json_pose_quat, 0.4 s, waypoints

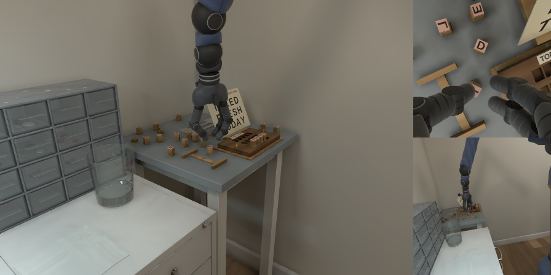R 101 -930 70, -9 -16 -98, -99 -2 10, 17, tips 0 -21 177, 15 19 178, -15 19 178. Base. Camera 445 -89 409, -34 -87 -36, -93 37 -1
{"arm": {"position": [0.101, -0.930, 0.070], "rotation": [0.090, 0.715, -0.693, 0.022], "gripper": 0.017, "thumb": [0.000, -0.021, 0.177], "index": [0.015, 0.019, 0.178], "middle": [-0.015, 0.019, 0.178]}, "base": [0.000, 0.000, 0.000]}

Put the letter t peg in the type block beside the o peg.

{"arm": {"position": [0.110, -0.930, 0.065], "rotation": [0.087, 0.720, -0.688, 0.028], "index": [0.015, 0.018, 0.177]}}
